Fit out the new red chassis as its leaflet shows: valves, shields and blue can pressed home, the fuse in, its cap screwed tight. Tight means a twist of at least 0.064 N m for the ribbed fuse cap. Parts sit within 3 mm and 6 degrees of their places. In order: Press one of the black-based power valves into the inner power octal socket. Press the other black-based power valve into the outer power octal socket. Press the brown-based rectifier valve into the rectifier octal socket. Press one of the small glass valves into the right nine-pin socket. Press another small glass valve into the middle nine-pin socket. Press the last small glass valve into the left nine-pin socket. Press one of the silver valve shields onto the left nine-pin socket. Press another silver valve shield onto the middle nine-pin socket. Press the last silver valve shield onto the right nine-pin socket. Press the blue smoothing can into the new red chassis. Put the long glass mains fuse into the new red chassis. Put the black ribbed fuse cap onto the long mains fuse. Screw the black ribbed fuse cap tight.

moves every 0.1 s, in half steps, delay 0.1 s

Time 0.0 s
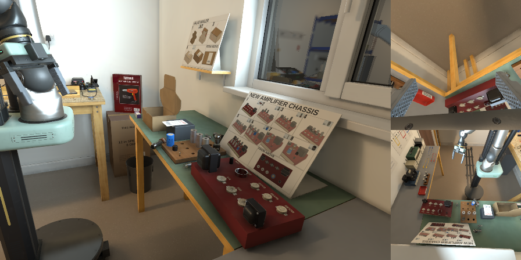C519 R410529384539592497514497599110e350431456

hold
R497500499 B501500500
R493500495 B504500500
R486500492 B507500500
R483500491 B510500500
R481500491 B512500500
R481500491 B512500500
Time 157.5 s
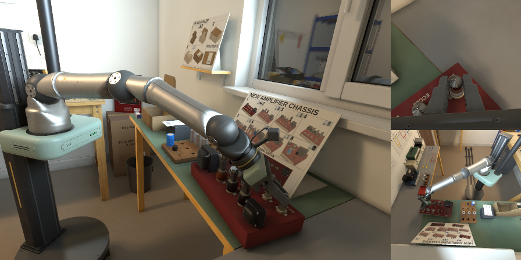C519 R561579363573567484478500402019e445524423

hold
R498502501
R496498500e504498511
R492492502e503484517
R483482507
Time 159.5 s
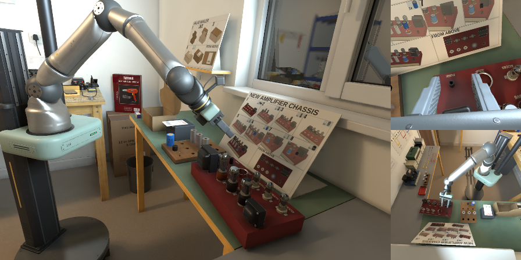C519 R528557424568569523532500405043e424469453

R455522593503466498500
R453530594502466496500
R456538591501468495500e496496514
R459548584502474496500
R466556576502484499500
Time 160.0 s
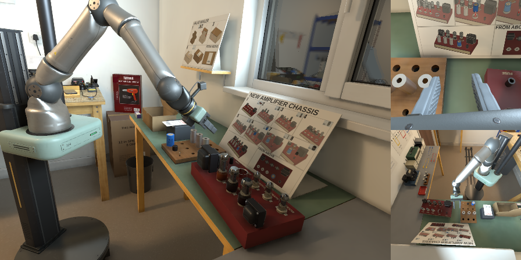C519 R517565447562566542557500418043e421466455

R473560560502492499500
R484554544
R496536525
R500518512
hold
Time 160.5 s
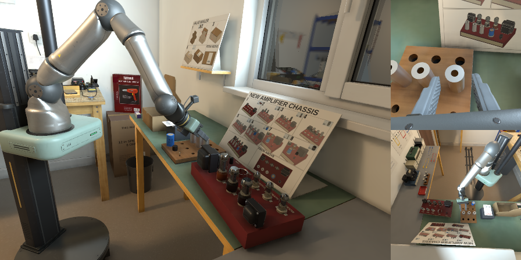C519 R512578460560566546561500421043e425470458

hold
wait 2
R503502501
R505506504
R510512508
R513516511
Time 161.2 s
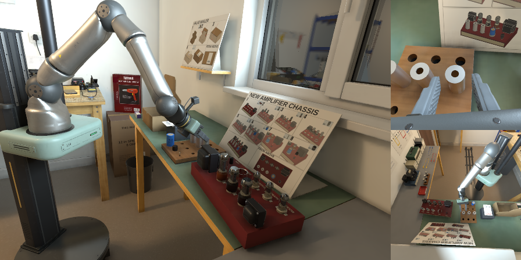C519 R513579461560566546561500421043e426470458

R513518511
R513514511
R510510508
R506508506
hold
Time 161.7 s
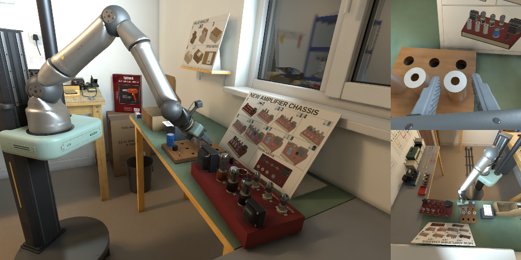C519 R516583463560566546561500421043e429474459

hold
R502500499500500500460
R502500499500500500460
R500500500500500500469
hold
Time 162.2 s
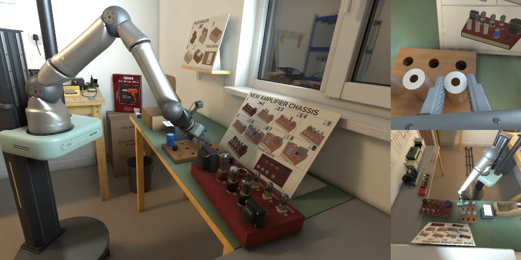C519 R516583464560566546561500421029e429474459

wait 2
R499492498
R501482495
R507468484
R515454470
R525446448
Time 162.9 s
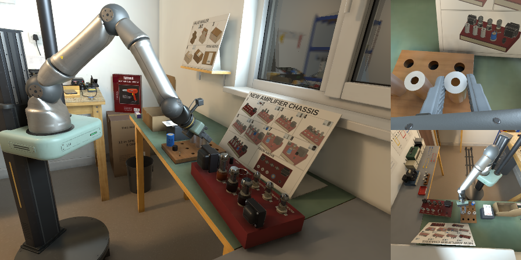C519 R517578461560566546561500421029e427472458

R533446430498504501500
R538452415498512501500e501502486
R542460409499522503500
R545468407498528504500
R545472402498532504500
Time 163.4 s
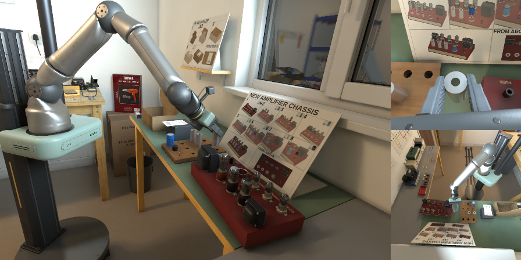C519 R526566442562567540554501416029e427472454

R545478399499534503500
R548482396498536501500
R550484395497536499500
R548484396497534499500e529538486
R546488397499534498500e530544485
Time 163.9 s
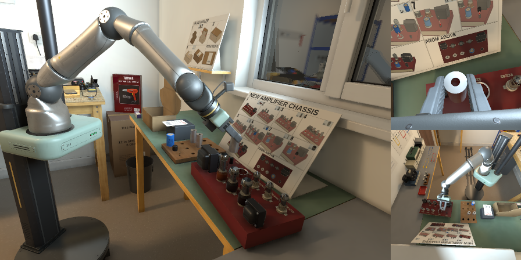C519 R539560414570569518524500403029e432478449

R545492399501534497500e530550480
R544494398500536496500
R546496397499536494500
R546498397499532494500
R544502398500524496500
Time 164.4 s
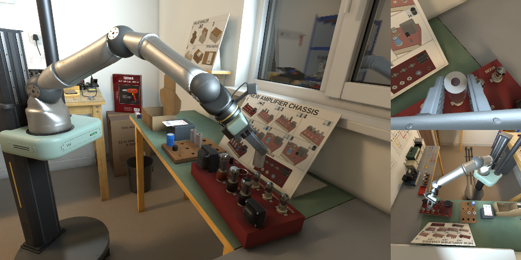C519 R553557382574567491488500401029e442497440

R539510412500514496500
R531516431499508498500
R520516456
R510514478499500498500
hold
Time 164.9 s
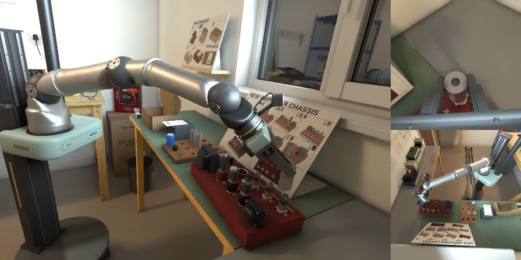C519 R561560364573566483478500402029e444516425

hold
hold
R501504502
R501510502
R501520502
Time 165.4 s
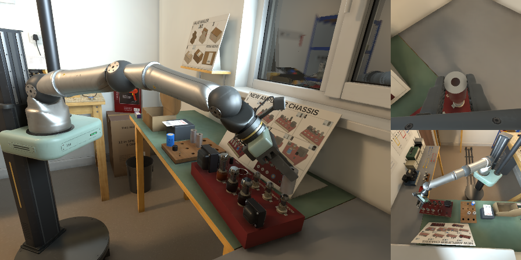C519 R561561363574566483478500402029e444517424

R500528500
R500534500
R500536500
R500534500
R500530500
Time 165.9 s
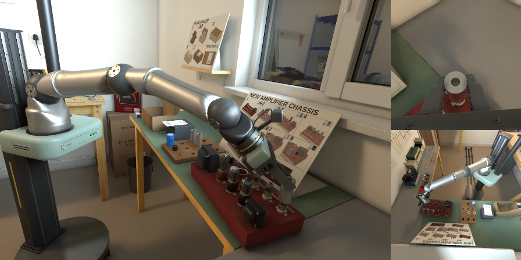C519 R561569363574566483478500402029e445520424

R498522501
R500516500
R500512500
R500510500
hold
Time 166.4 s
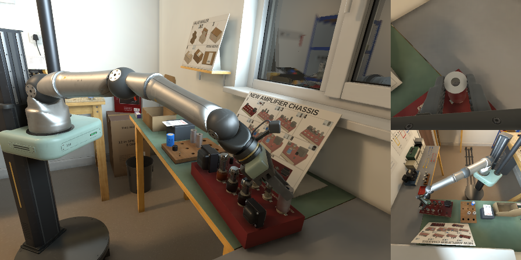C519 R561574363574565483478500402029e445522424

hold
R497506499
R497504499498500501500
hold
hold
R497502499
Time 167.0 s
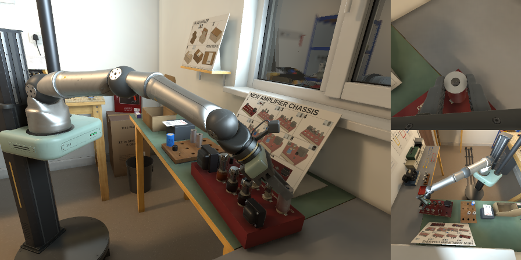C519 R561574363574565483478499402029e445521425

hold
R499500498
hold
R502500499
hold
R501502502
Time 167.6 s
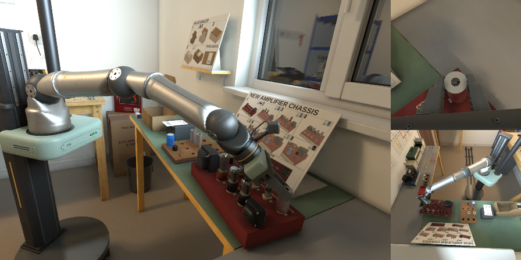C519 R561574363574565483478499402029e445522425

R499504503
hold
R500500500
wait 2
R500506500
R500512500
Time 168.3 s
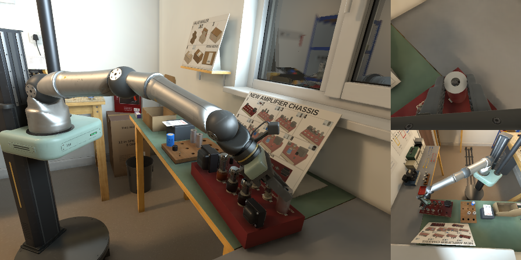C519 R561575363574565483478498402029e445522425

R500516500
R500524500
R500530500
R498534501
hold
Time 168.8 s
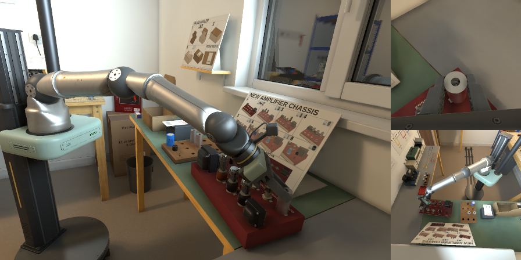C519 R561575363575564482478498402029e445522425

R500530500
R499520503
R499510503e505508509
R499502503
R499496503
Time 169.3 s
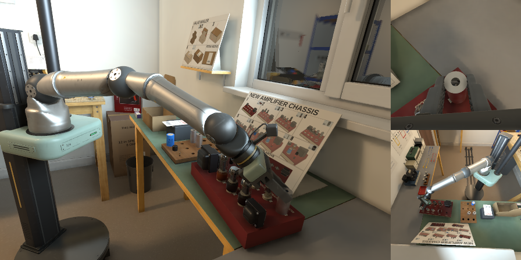C519 R561576363575564483479499402029e445522425

R499494503
hold
hold
R501494502500502500510
R499494503500502500508
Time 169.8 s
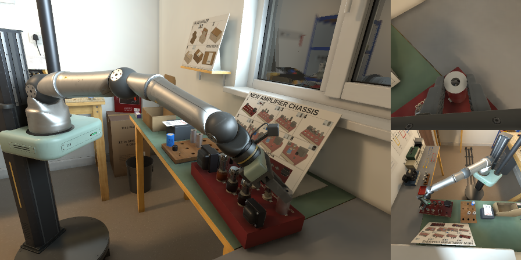C519 R561576363574565483478499402031e445522425

hold
R500500500
R496498498499500503503
R489492502
R482480508500500500500
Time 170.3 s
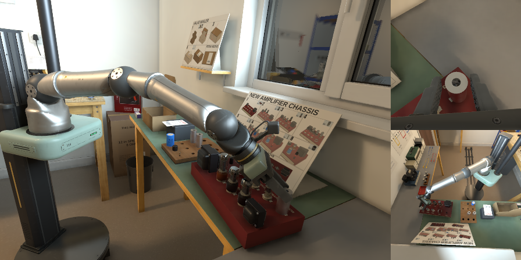C519 R560574363573566483478499402040e445521426

R474470520
R466464536
R462464557
R461468576501496502503
R458474587500490504500e475420561
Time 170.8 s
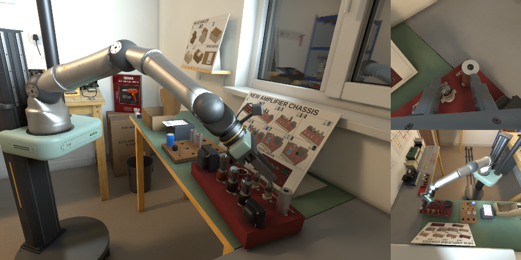C519 R552566374574565483478499402040e443502436

R455482593498482508500
R455486598497472511500
R455492598498466513500
R453496602500462512500
R452498604499460510500
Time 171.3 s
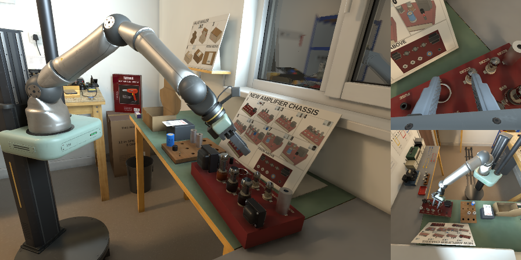C519 R540562400570571499502496400043e434482449

R453502602499462510500e472464528
R453504602501462509500e476470526
R453508602501460506500e476472519
R452510600502460503500e477474516
R452512600502462503500
